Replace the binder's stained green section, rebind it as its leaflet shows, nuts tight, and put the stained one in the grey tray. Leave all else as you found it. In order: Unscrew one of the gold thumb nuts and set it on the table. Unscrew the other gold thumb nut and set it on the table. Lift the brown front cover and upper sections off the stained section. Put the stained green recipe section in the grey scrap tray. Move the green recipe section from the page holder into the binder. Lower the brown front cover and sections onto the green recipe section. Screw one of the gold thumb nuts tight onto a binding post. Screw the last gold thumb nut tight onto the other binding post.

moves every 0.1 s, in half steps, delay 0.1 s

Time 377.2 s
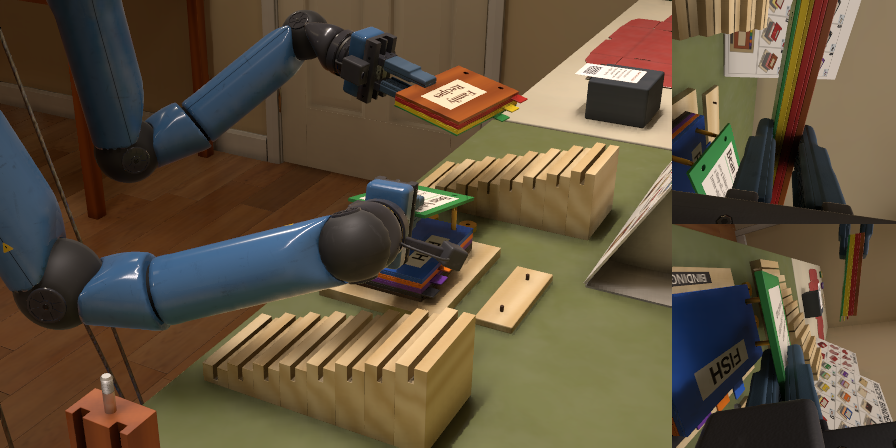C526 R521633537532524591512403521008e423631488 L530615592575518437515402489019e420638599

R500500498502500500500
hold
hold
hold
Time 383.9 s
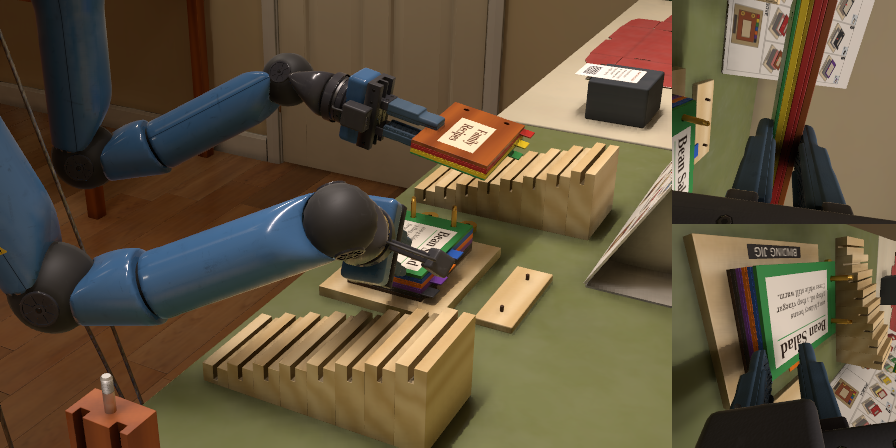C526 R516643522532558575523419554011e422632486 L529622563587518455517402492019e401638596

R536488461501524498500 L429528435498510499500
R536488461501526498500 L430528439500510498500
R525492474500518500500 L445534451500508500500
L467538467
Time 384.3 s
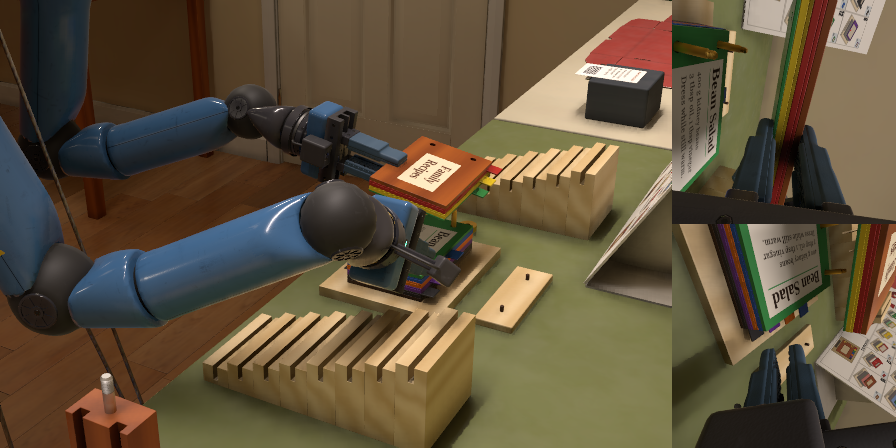C526 R523640515544557569530418549010e422632485 L516628551585518450516402492019e391636600

L485528481500502498500
R500500500
hold
hold
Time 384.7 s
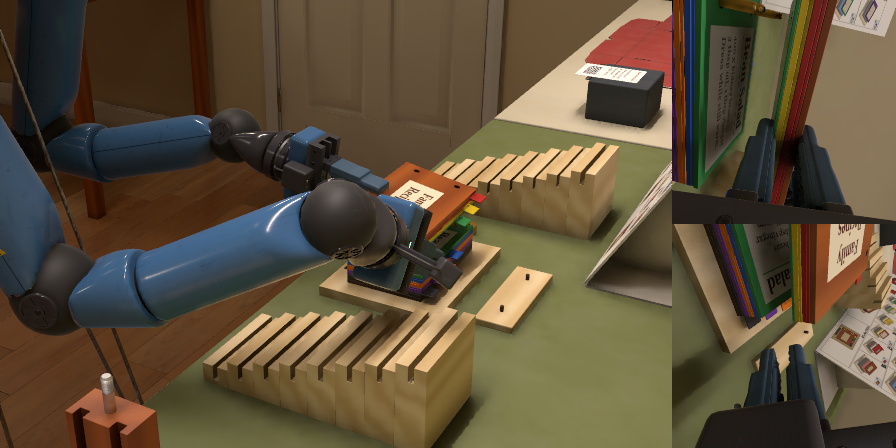C526 R525640514546558568532418548010e423631485 L512634546584518449516402492019e388635603

hold
hold
L500498500
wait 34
L500502500
L500506500501500498500
L498508500
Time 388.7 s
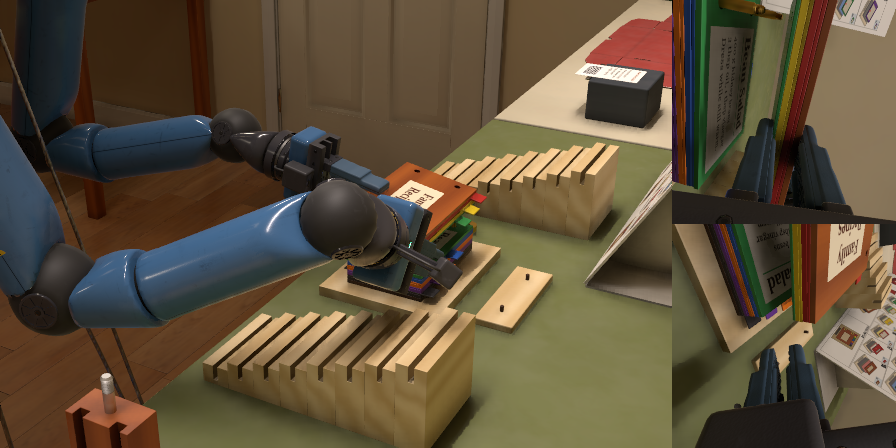C526 R524640513546558568532418548010e423631485 L512635546584518449516402492019e388635603

L498510499
L500512498
L500512500
L498512500
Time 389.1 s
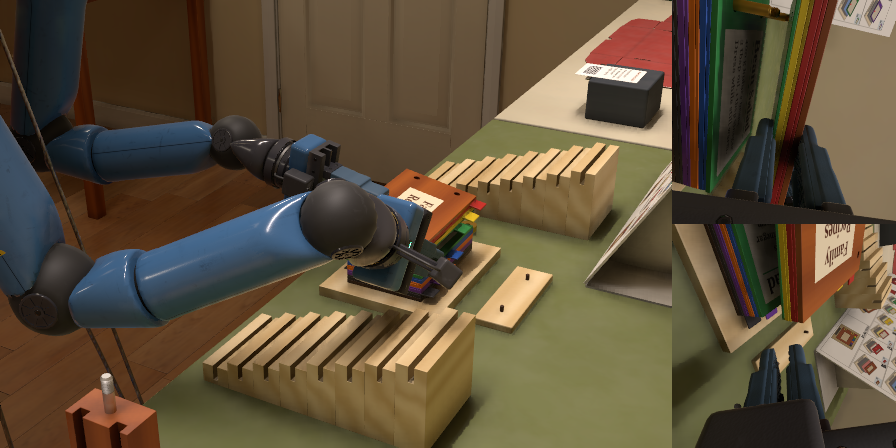C526 R524640513546558568532418548010e423631485 L512637546584518449516402491019e388635603

L498512500
L500514500
L500514500
L500508500
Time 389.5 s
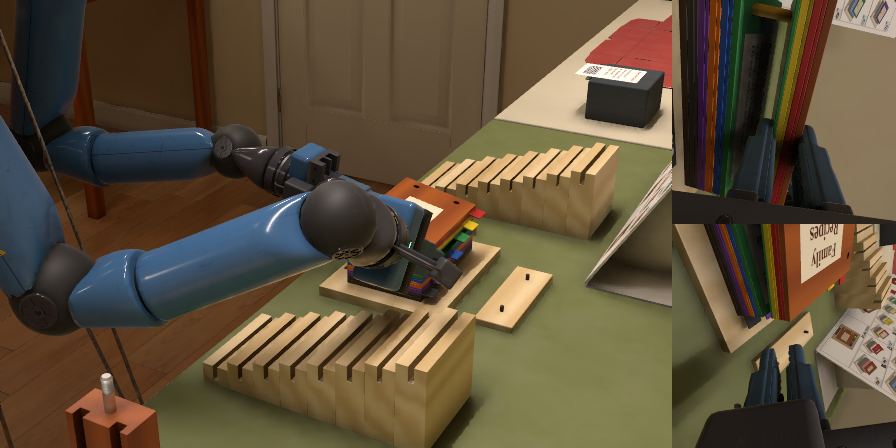C526 R524640513546558568532418548010e423631485 L512641546584518449516402491019e387635603

hold
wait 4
L498498499500500498514
L498500499500498498511
hold
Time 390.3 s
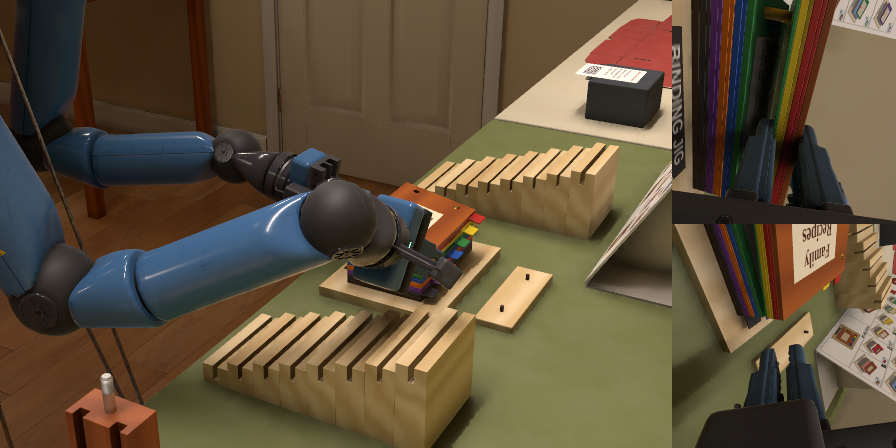C526 R524640513546558568532418548010e423631485 L512642546584518449515402491019e387635604

L498500499500498498500
L488500503
L479502505
L475502506
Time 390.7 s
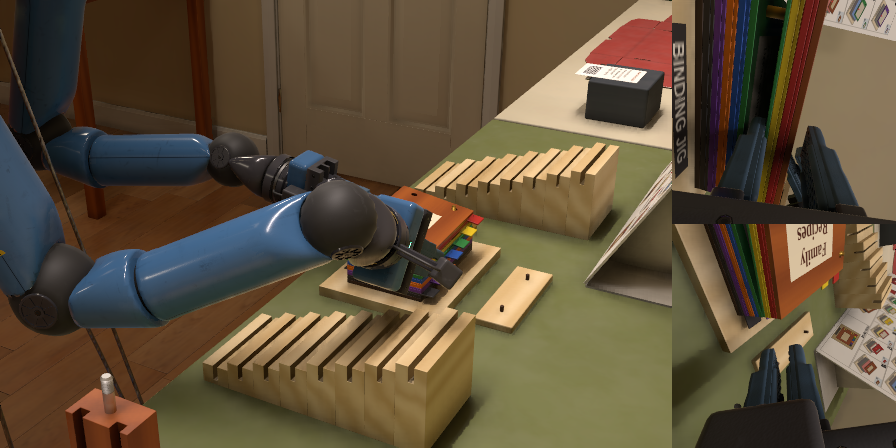C526 R525640513546558568532418548010e423631485 L511643546585517450515401491030e386634604

L474504504
L474508502
L478510501
L493506497
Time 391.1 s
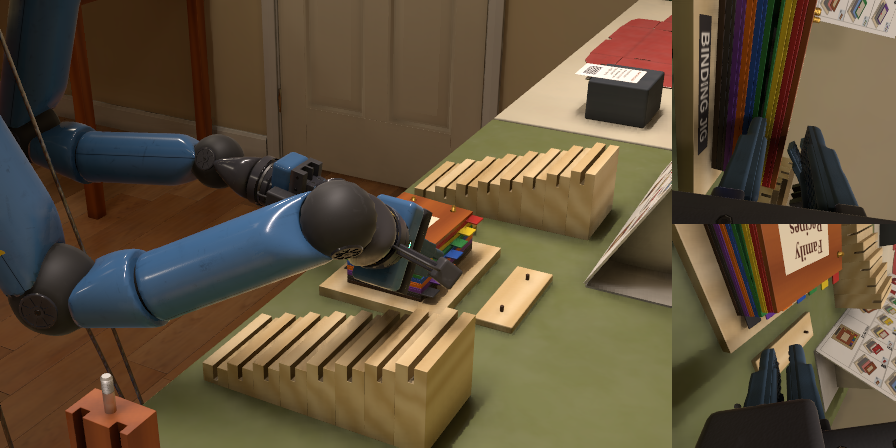C526 R524640513546558568532418548010e423631485 L505644547585517450515401492030e381633607

L507504494
L514500490
L515500492
L507498496
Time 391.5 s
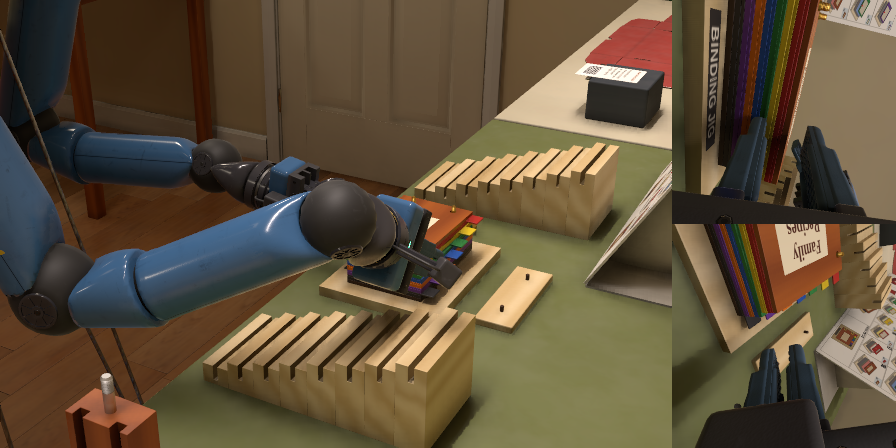C526 R524640513546558568532418548010e423631485 L506645546585517450515401492030e382633607

L499496502
L488486517
L481476531
L487480522
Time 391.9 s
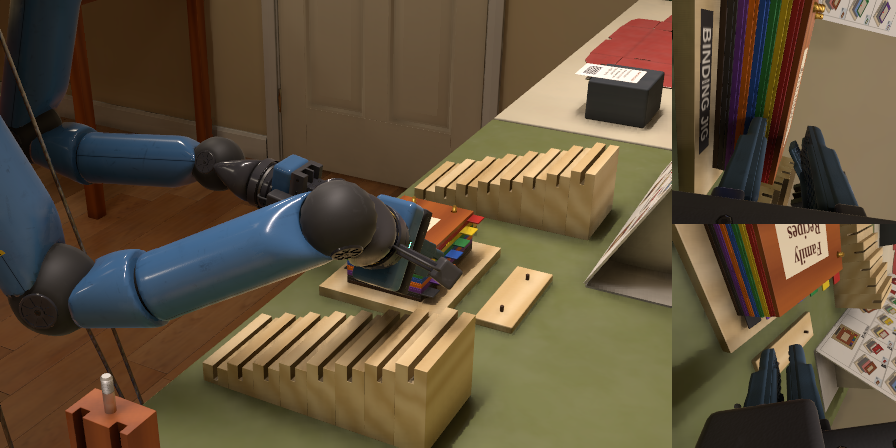C526 R524640513546558568532418548010e423631485 L506643547585517450515401492030e382633607

hold
L500498500
hold
R500498500 L500498500
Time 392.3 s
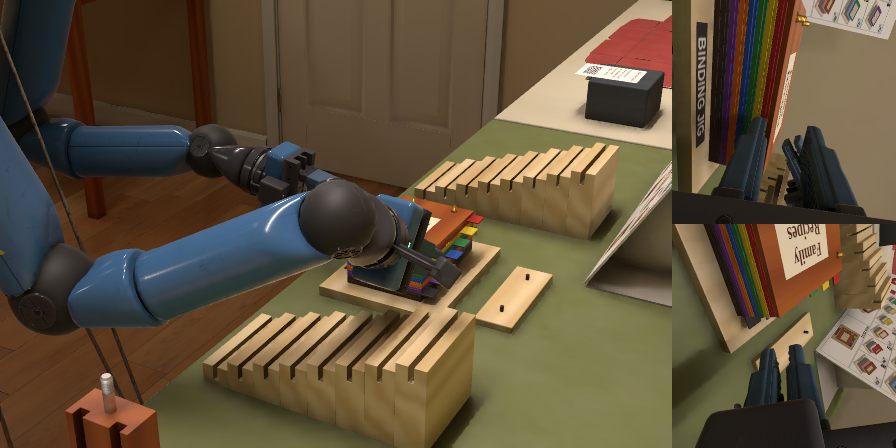C526 R524640513546558568532418548010e423631485 L504641550585517450515401492030e379632606

R498492500e498494500 L500492500e500494502
R498480500e498482500 L500480500e500482502
R500468500e498468500 L500468500e500468502
R500458500e500460500 L500458500e500460502
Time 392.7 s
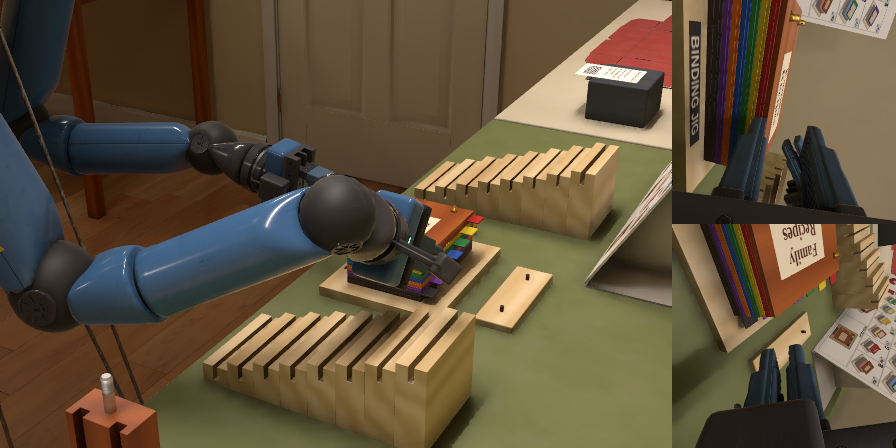C526 R524638513546558568532418548010e422630485 L504639550585517450515401492030e379630607

R500450500e502458500 L500450500e500458502
R500450500e502458500 L500450500e500460502
R500456500e500460500 L498456500e500460502
R500460500e500460500 L500460500e500460502
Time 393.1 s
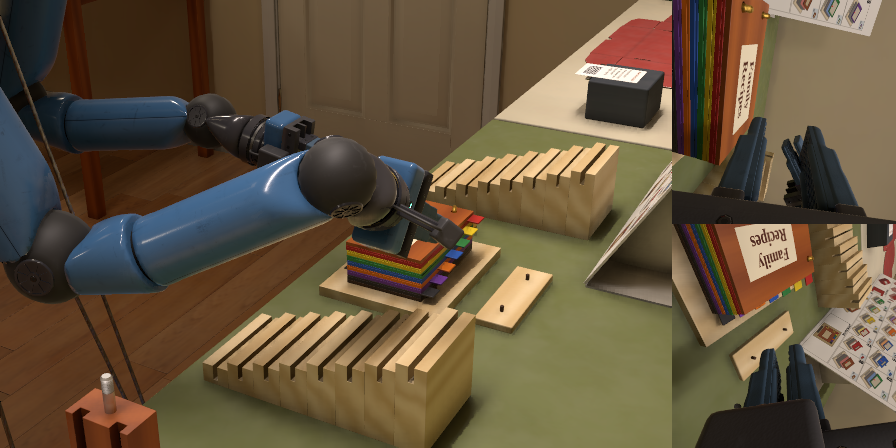C526 R524628513546558568532418548010e423620485 L504628550585517450515401492030e379621606

R500460500e500460500 L500460500e500460502
R500458500e500460500 L500460500e500460502
R500458500e498460500 L500460500e500460502
R500460500e498460500 L500460500e500458502
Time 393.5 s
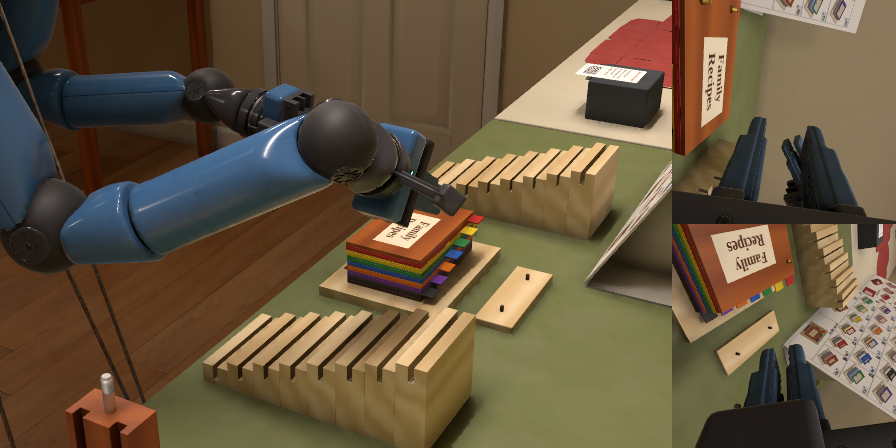C526 R524619513546558568532418548010e423611484 L504619550585517450515401492030e379612606

R500460500e498460500 L500460500e500458502
R500460500e498460500 L500460500e500458502
R500458500e498460500 L500458500e500458502
R500460500e498460500 L498458500e500458502
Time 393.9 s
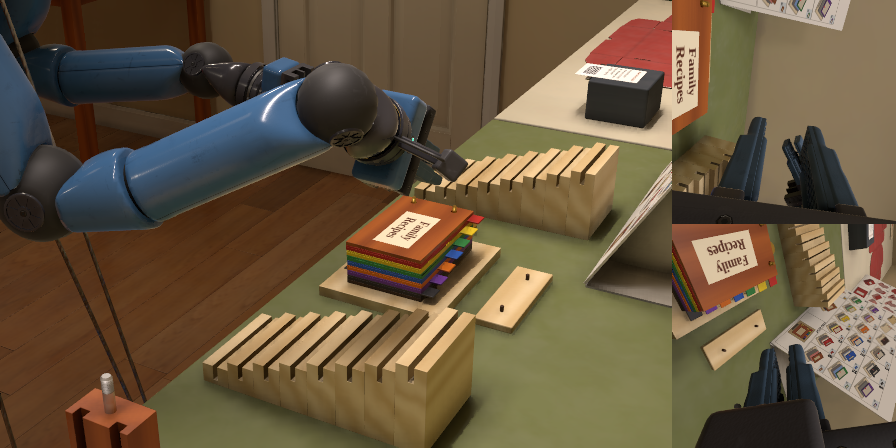C526 R524609513546558568532418548010e423602485 L504610550585517450515401492030e379603606

R500466500e496462501 L498466500e499460502
R498478500e494468501 L500478500e500466502
hold
R500498500
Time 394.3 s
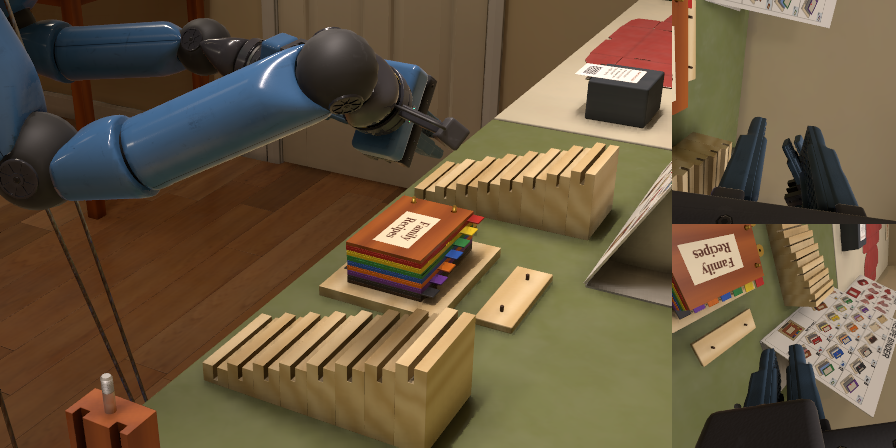C526 R524602513546558568532418548010e423594485 L504603550585517450515401492030e379594607

hold
hold
hold
L540526513481492533511
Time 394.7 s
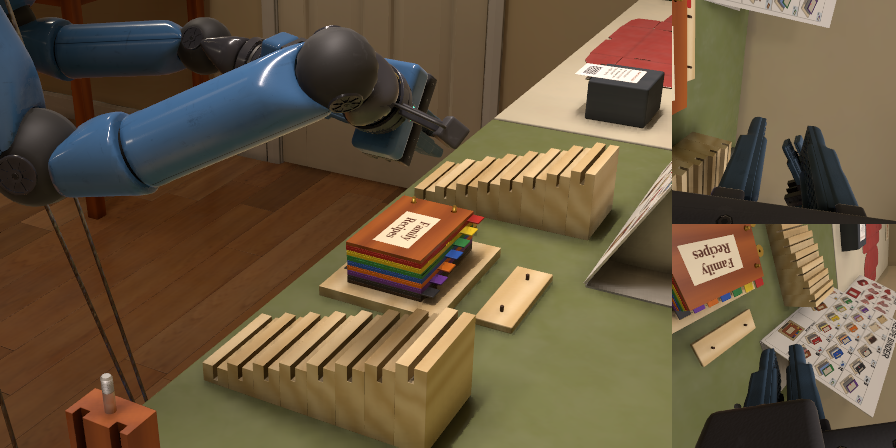C526 R524602513546558568532418548010e422594485 L504603550585517450515401492030e379594606

L580554526460482567500
L594564539455474579500
L588566549459466580500
L578566553466458580500
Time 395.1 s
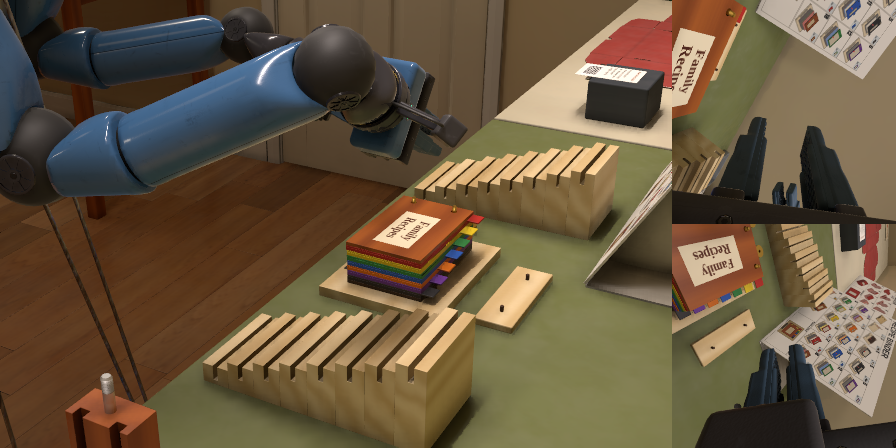C526 R524602513546558568532418548010e422594485 L518613555579539453551416518030e393599598

L570564551474452580500
L563558549481446576500
L556552546487438573500
L547548540489432566500
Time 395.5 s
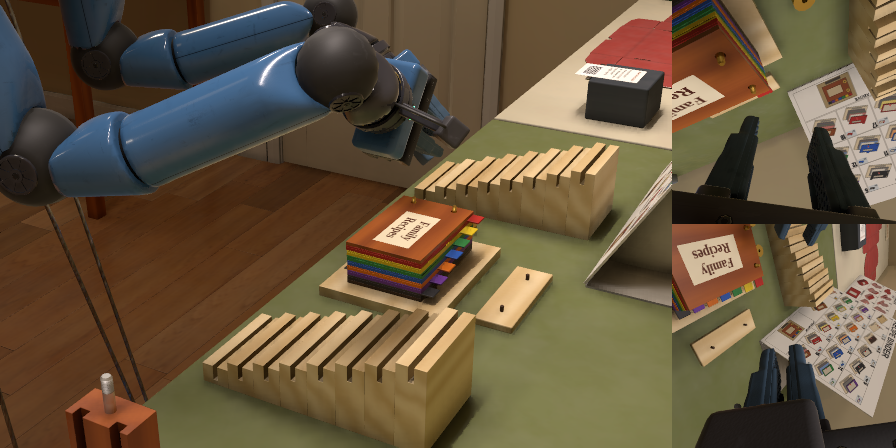C526 R524602514546558568532418548010e423594485 L534627566560572466575464556041e421600594

L537544534490426560500
L527546527491420556500
L519546520491416549500
L511546514494416543500
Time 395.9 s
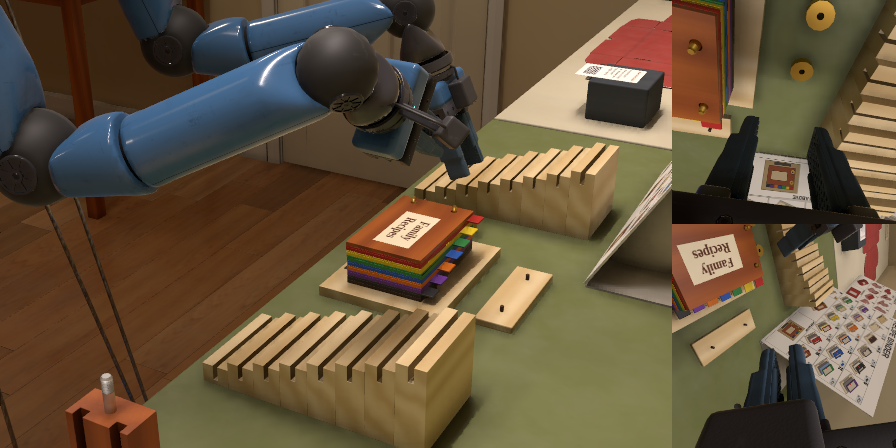C526 R525602513546558568532418548010e422594485 L543638574533593486541500591041e445594591

L504544509497416540500
L497540507501416537500
L494532508505422532500
L493516506505452519500
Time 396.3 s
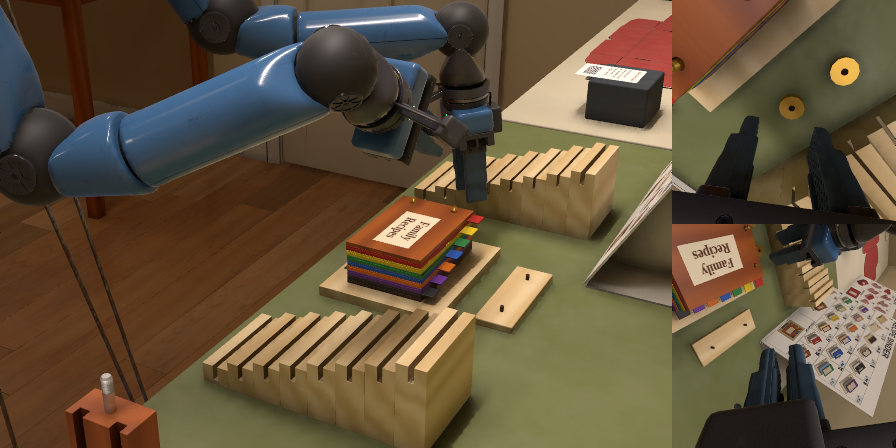C526 R524602513546558568532418548010e422594485 L544648577508600497476505597041e461585589

L496504501501484506500
L498500500
hold
hold
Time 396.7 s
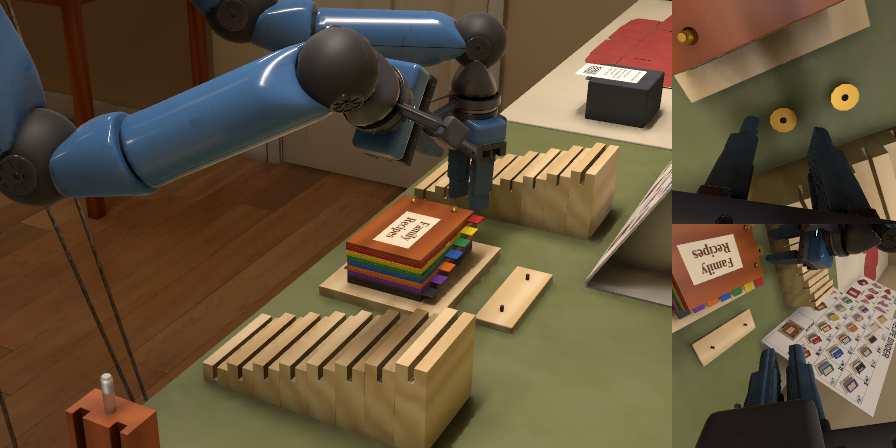C526 R524602513546558568532418548010e423594485 L544651577499600500455500589041e465582588

hold
L502528500500500500494
L502554500
L500552500
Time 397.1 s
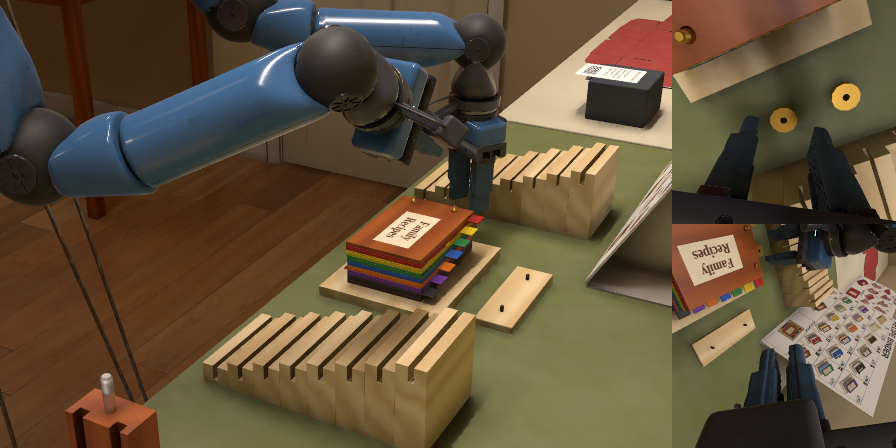C526 R524602513546558568532418548010e423594485 L544653577499600500455500590041e466582588

L500538500
L500520500500500498482
hold
hold
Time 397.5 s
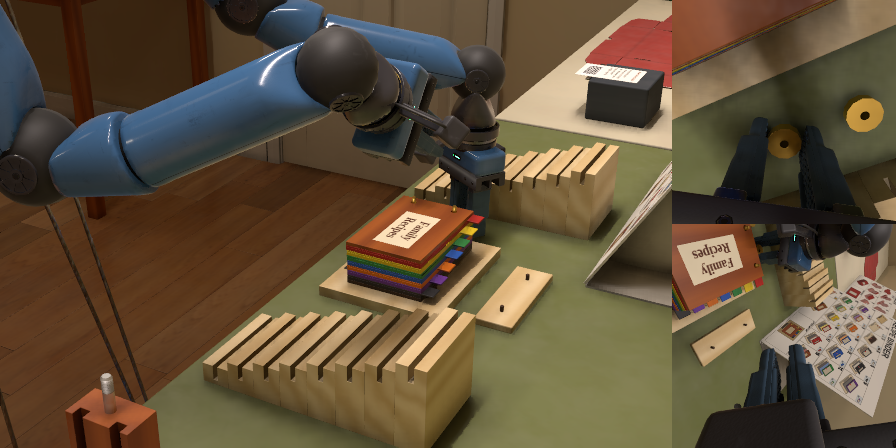C526 R524602513546558568532418548010e423594485 L544662577499600499455500590024e469580588

L498494500500492500500
L499470496500460500492
L499444494500426502500
L496436493500406502500
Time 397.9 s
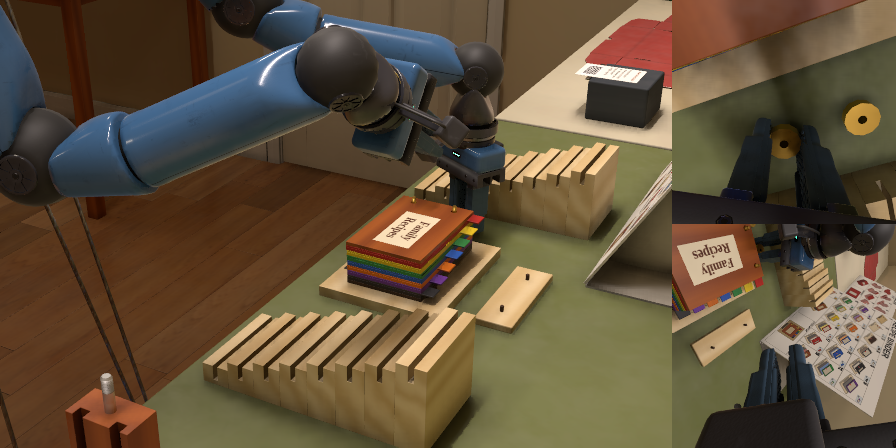C526 R524602513546558568532418548010e423594485 L544659577500600499444501583023e467581588

L494440491500396502500
L495440487500392502500
L494442485502392501500
L493450481502392500500
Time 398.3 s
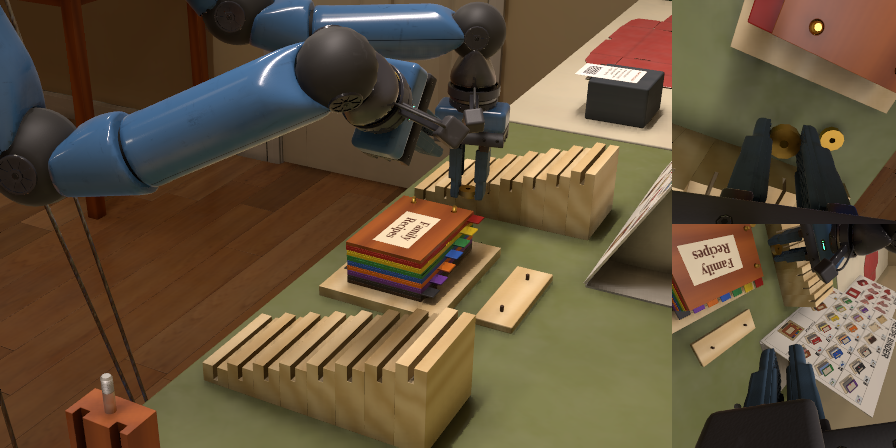C526 R524602513546558568532418548010e423594485 L543645575499600499402500520023e464583587

L490458476500392500500
L486466468500392502500
L484474457500396502500
L479482437500424500500
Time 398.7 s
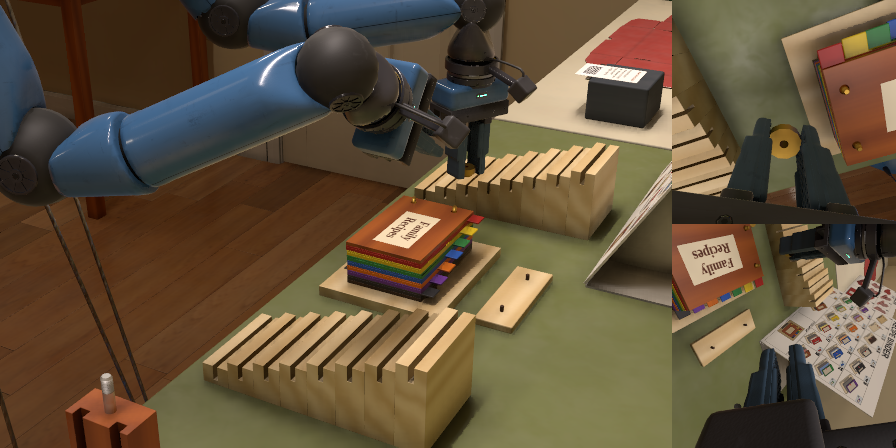C526 R524602513546558568532418548010e423594485 L541636570499600500419499441023e463583585

L474488424501456498500
L480492449502478500500
L492496483
L500500500498500500500
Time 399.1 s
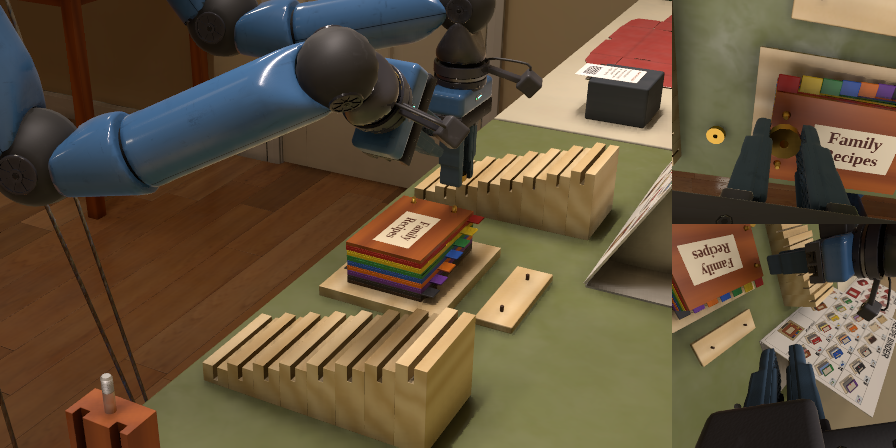C526 R524602513546558568532418548010e423594485 L536633556500600501449501414023e461584580

hold
L500502502
L500514500
L498528500
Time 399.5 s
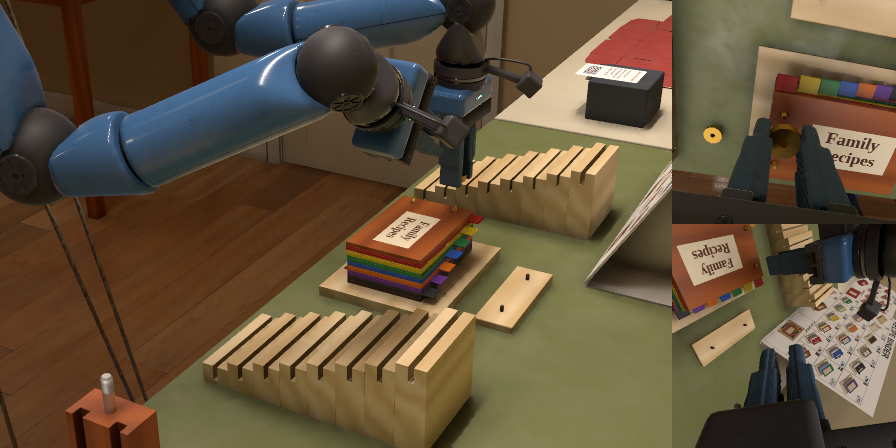C526 R524602514546558568532418548010e423594485 L536633557500600500449500414023e461584580

L498534500
L500534502
L500524502
L500512500
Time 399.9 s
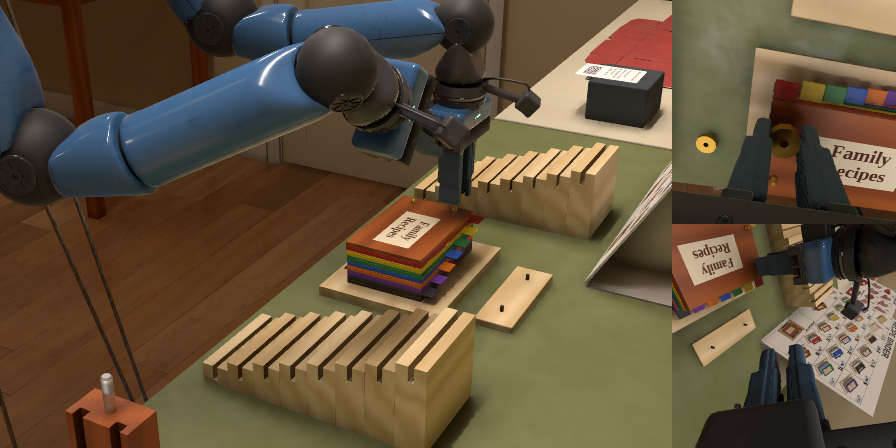C526 R524602513546558568532418548010e423594485 L536640557499600500449500414023e460585580

L500508500
L500506500500508500500
L498504500500550500500
L498504500500594500500
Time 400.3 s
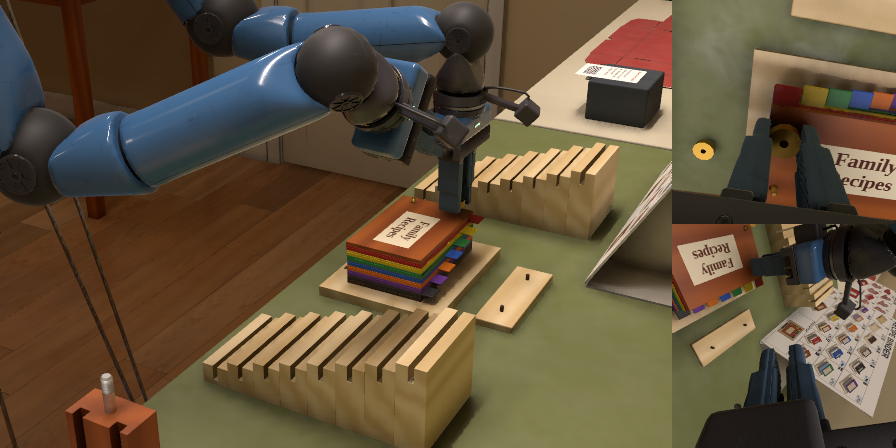C526 R524602513546558568532418548010e423594485 L536642557500600500447500415023e460584580

L498504500500614500500
L498504500500618500500
L498504500500618500500
L498504500502618500500
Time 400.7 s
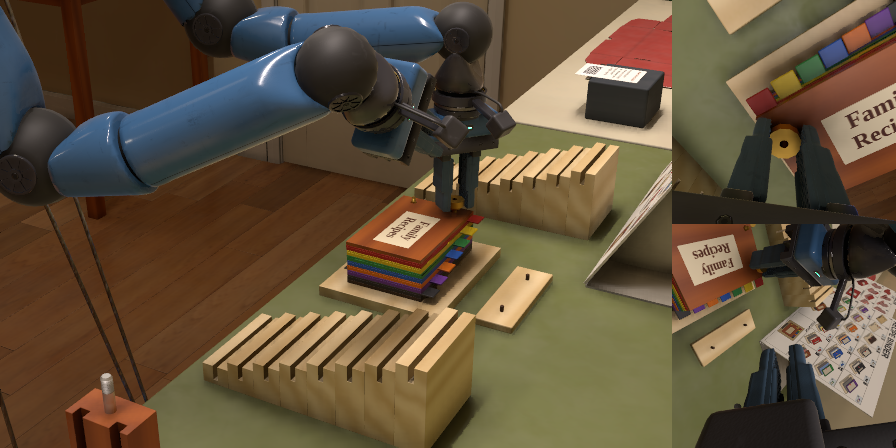C526 R524602513546558568532418548010e423594485 L536642557500600500402500479023e460585580

L500504502502618501500
L500504502500618502500
L499504502500618500500
L499504502500618500500
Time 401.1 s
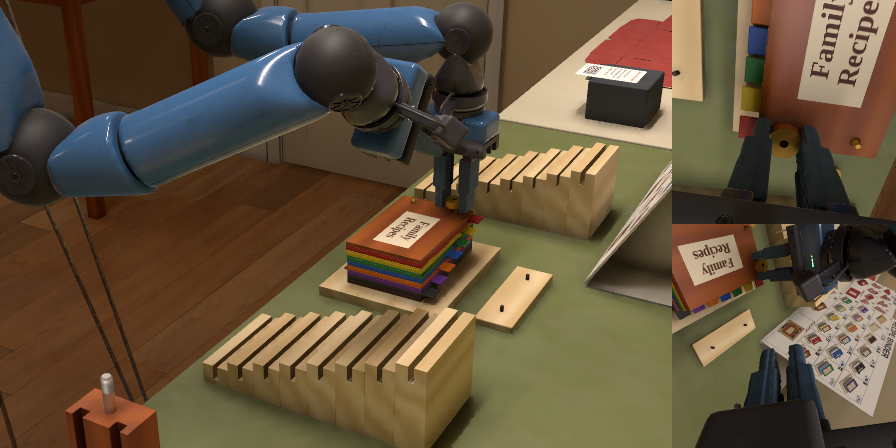C526 R524602513546558568532418548010e423594485 L536642556500600500422500563023e460585580

L500504502502618500500
L500504502502618500500
L499504502502618500500
L500504502500618500500
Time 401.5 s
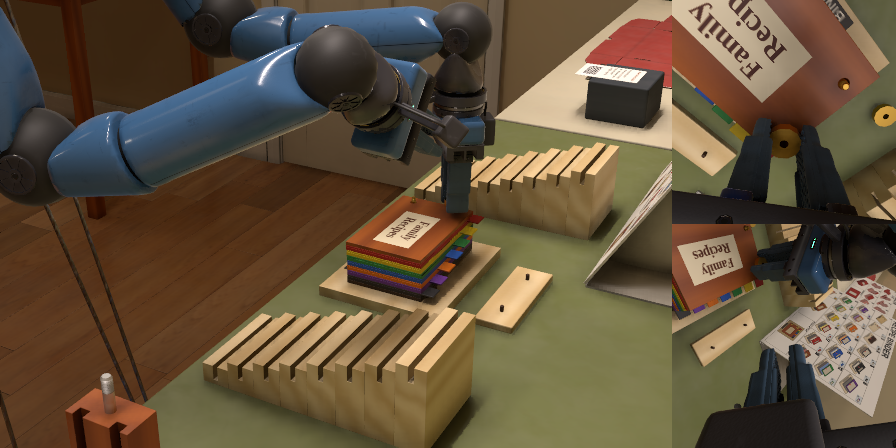C526 R524602513546558568532418548010e423594485 L536642557500600500501500600023e460585580

L500504502500618500500
L500502502502618500500
L500504502502618500500
L500504502502618500500
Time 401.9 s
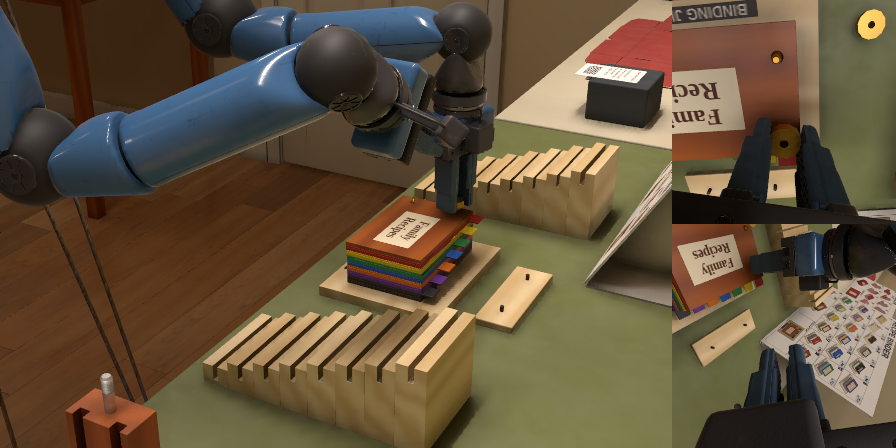C526 R524602513546558568532418548010e423594485 L536642557500600499578500562023e460585580

L500502502500618500500
L500502502500618500500
L500502502500618500500
L500502502500618500500
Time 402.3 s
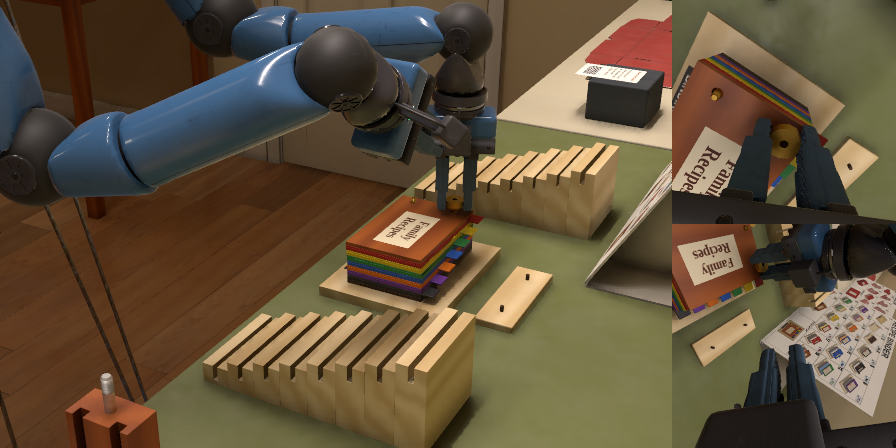C526 R524602513546558568532418548010e423594485 L536642557500600499597500477023e460585580

L500502500500618500500
L500502500500618498500
L500502500500618498500
L500502502500610500500
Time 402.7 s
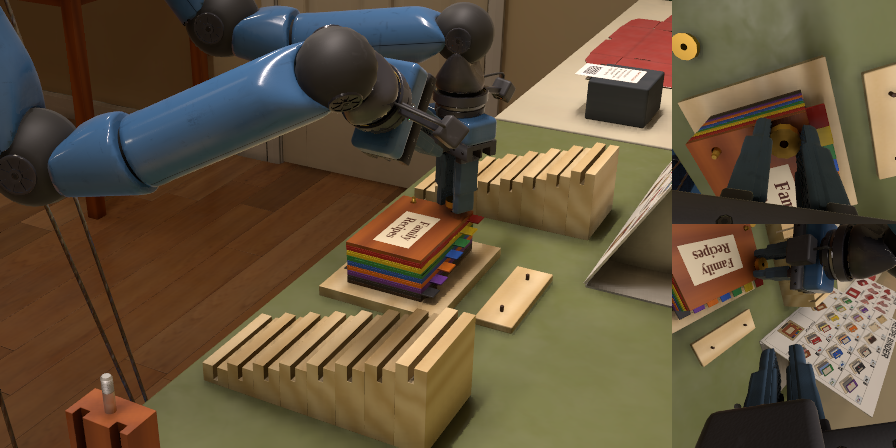C526 R524602513546558568532418548010e423594485 L536642557500600499543500410023e460585580

L500502502500568500500
L500502500500524500500
hold
hold
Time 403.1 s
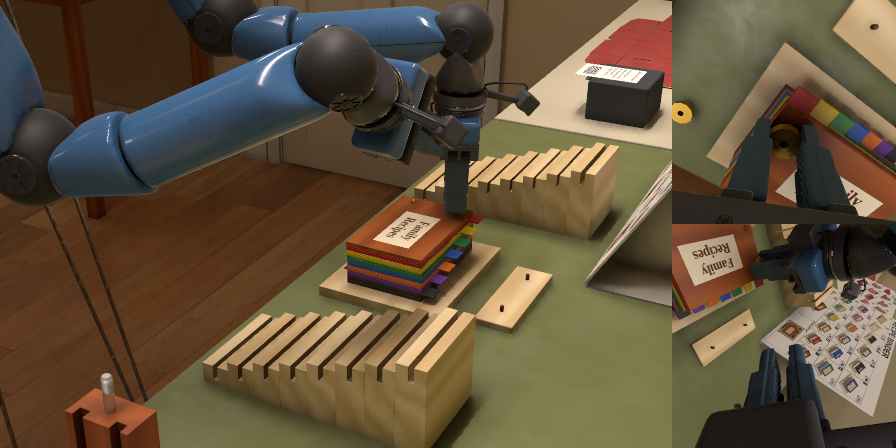C526 R524602513546558568532418548010e423594485 L536642557500600500492499400023e460585580

L500502502500500500514
L500502502500500500512
hold
hold
hold
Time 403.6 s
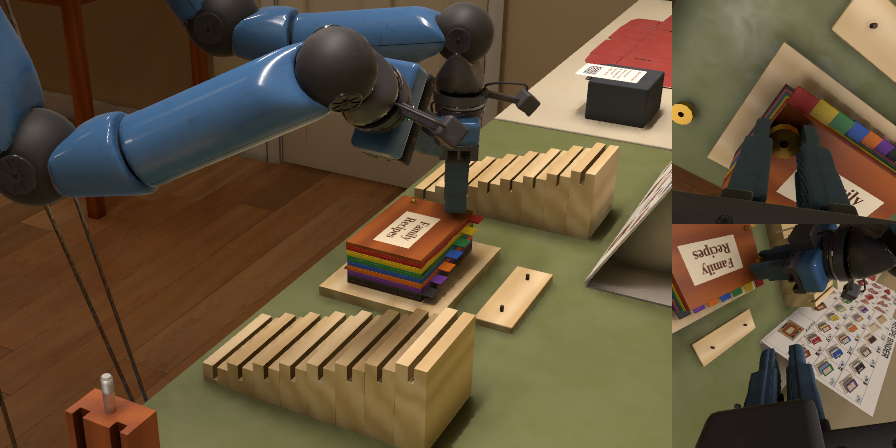C526 R524602513546558568532418548010e423594485 L536642557499600499491499400030e460585580

L500500500
L498500499502492500500
L498500499502450500500
L500498500500406500500
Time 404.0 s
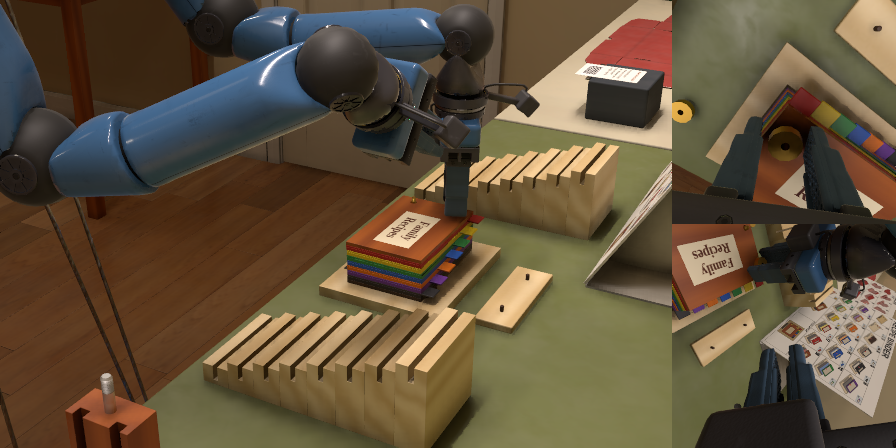C526 R524602514546558568532418548010e423594485 L536643557500600500499500400035e460585580

L500498500500386500500
L500500500500384500500
L500500500500384500500
L500498500500382500500
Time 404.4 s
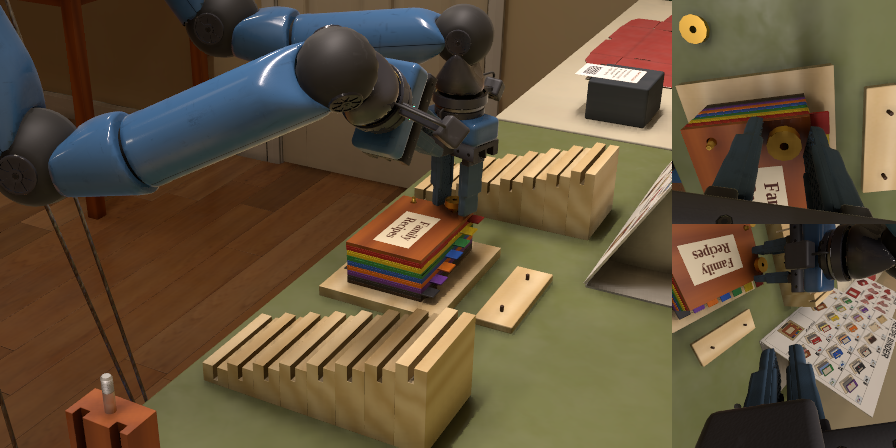C526 R524602513546558568532418548010e423594485 L536643557500600500582500443035e460585580

L500498500500382500500
L498500500500384500500
L498500500500384500500
L500498500500382500500
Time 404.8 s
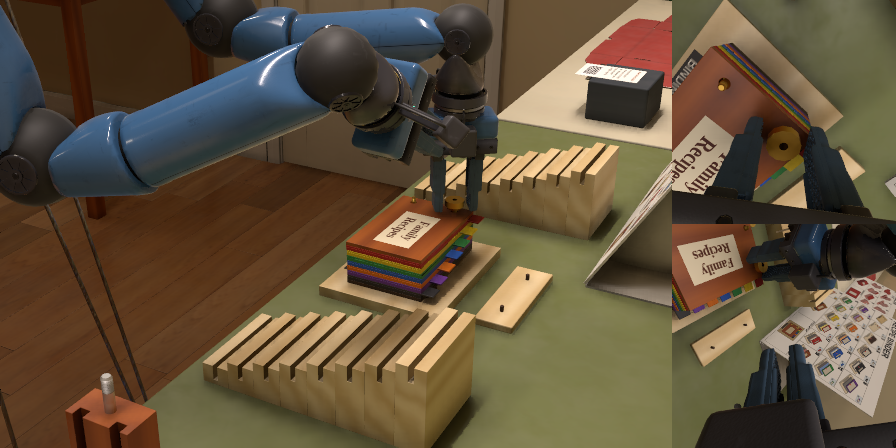C526 R524602513546558568532418548010e423594485 L536643557500600500599500517035e460585580

L500498500500382500500
L500500500500384500500
L500500500500384500500
L500498500500382500500
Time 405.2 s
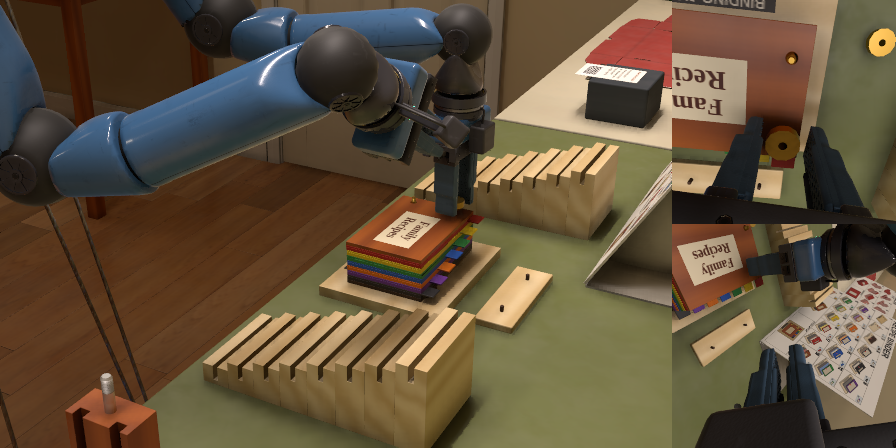C526 R524602513546558568532418548010e423594485 L536643557500600500548500588035e460585580

L500498500500384500500
L500500500500384500500
L500500500500382500500
L500498500500382500500
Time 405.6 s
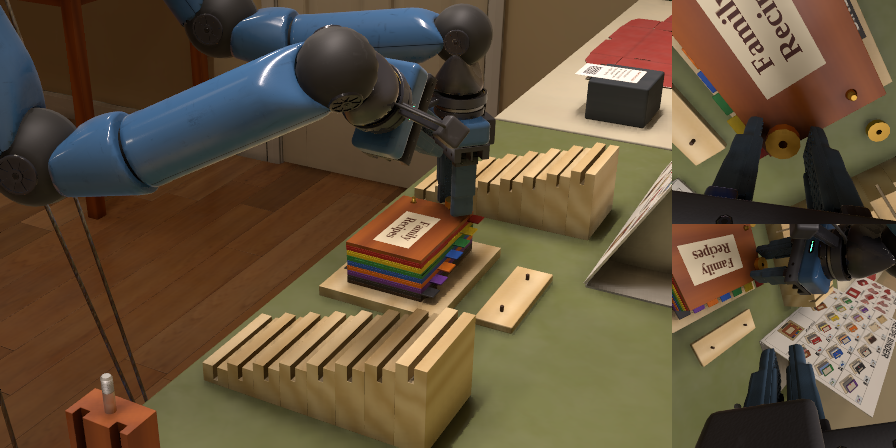C526 R524602513546558568532418548010e423594485 L536643557500600500461500592035e460585580

L498498500500384500500
L498500500500384500500
L498500500500384500500
L500500500500382500500
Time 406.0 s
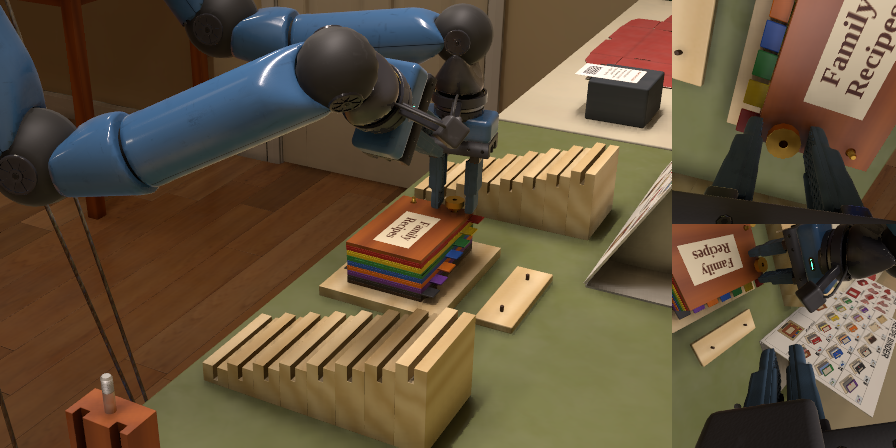C526 R524602513546558568532418548010e423594485 L536643557500600500404500527035e460585580

L500500500500382500500
L500498500500392500482
L500498500500434500500
L500500500500478500500
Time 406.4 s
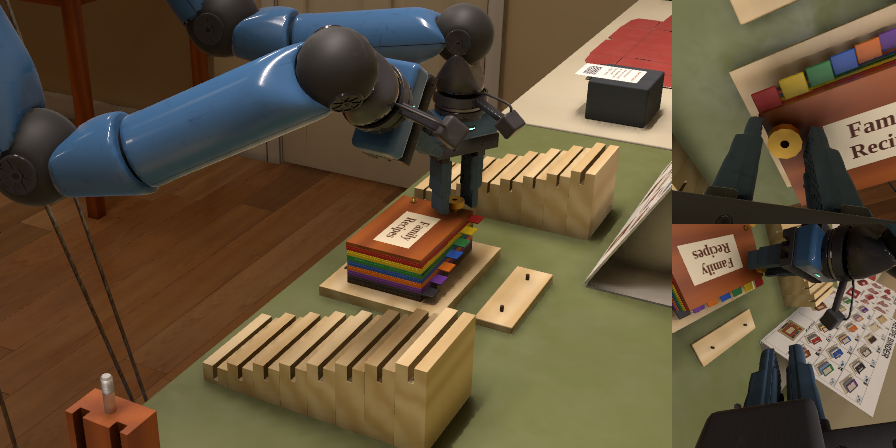C526 R524602513546558568532418548010e423594485 L536643557499600500414500448035e460585580

hold
L498500500500500500500
hold
L500500500500508500500
L500500500500550500490
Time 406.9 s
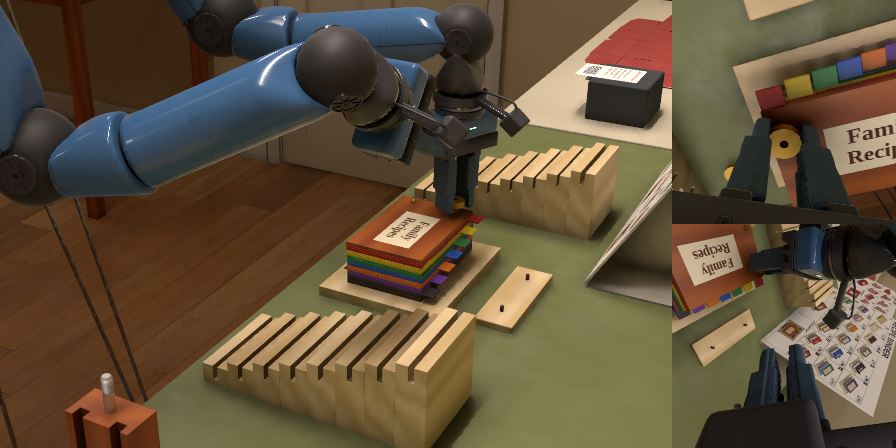C526 R524602513546558568532418548010e423594485 L536643557499600500417500444024e460585580

L500500500500594500500
L500500500500614500500
L498500500500616500500
L498500500500616500500
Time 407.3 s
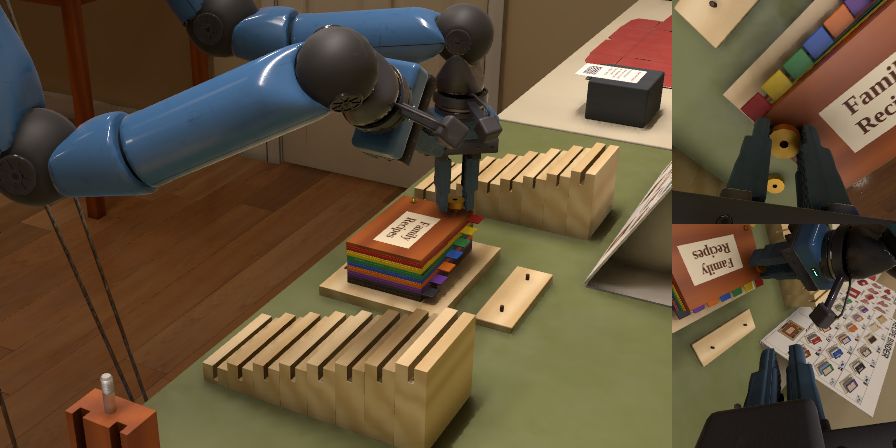C526 R524602513546558568532418548010e423594485 L536643557500600500400500501024e460585580

L498500500500618500500
L500500500500618500500
L500500500500616502500
L500500500500616502500
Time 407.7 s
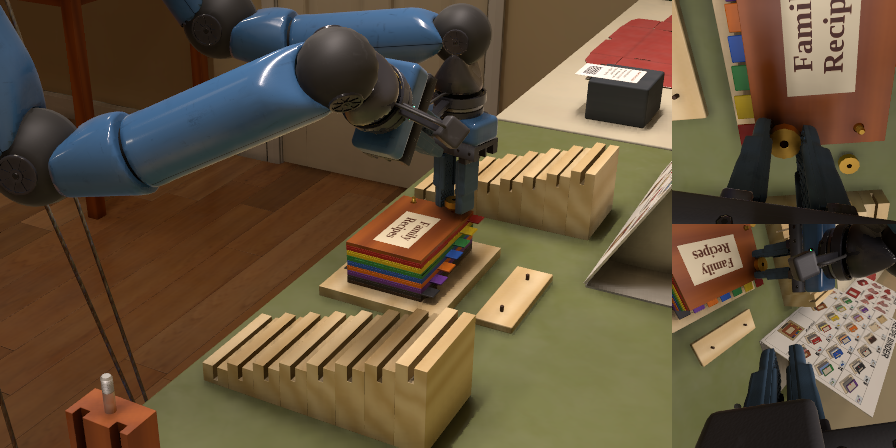C526 R524602513546558568532418548010e423594485 L536643557501600500438500579023e459585580

L498500500500618500500
L498500500500618500500
L498500500500616500500
L498500500500618500500
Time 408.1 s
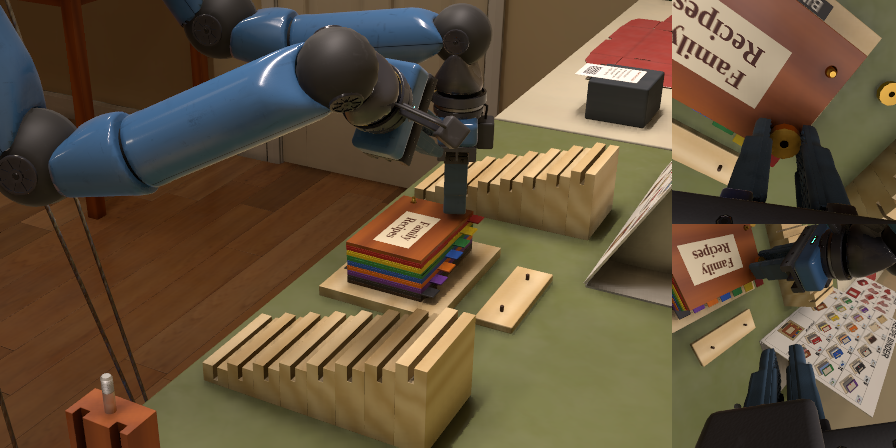C526 R524602513546558568532418548010e423594485 L536643557501600500523500597023e459585580

L500500500502618500500
L500500500502616501500
L500500502500616502500
L499500502500618500500
